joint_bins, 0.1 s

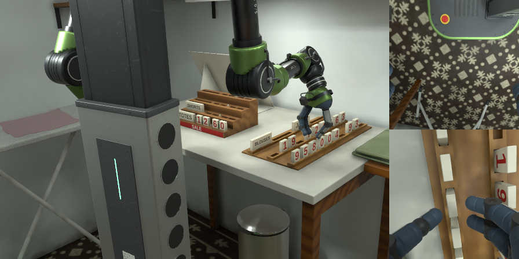R joints 2 -1 95 -35 -105 -87, 422 -282 943, -9 9 -99, 23 97 7, 25, tips 0 -21 145, 12 21 146, -12 21 146. L joints -4 -34 89 -1 -93 -1, 92 221 773, 2 0 -100, -100 9 -3, 126, tips 0 75 145, 12 -74 147, -12 -74 147. Torso joints 816. Base. Camera -772 -704 1398, 75 57 -33, 59 -81 -7

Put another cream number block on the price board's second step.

128 128 128 128 128 128 51 128 128 128 128 128 128 128 128 128 128 128 128 128 128 128 255 128 128 128 128 128 128 128 128 128 128 128 128 128
